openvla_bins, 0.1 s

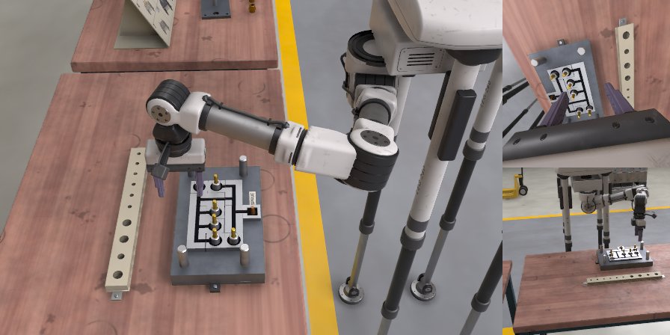R -145 45 1161, 0 72 70, -100 2 -2, 68. Base. Camera 1895, -1 -72 -70

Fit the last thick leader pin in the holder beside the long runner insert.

128 128 128 127 128 128 246 128 128 128
